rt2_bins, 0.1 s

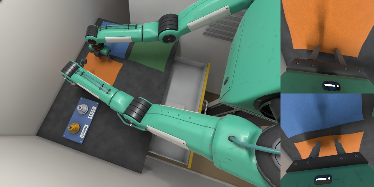R 710 -65 843, 0 0 -100, -100 0 0, 50. L 709 147 842, -1 -1 -100, -100 0 1, 51. Base. Camera 321 297 1606, 10 -28 -96, -93 -36 0

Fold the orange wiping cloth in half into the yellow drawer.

0 128 128 126 128 128 128 140 128 128 126 128 128 128 138 128 128 128
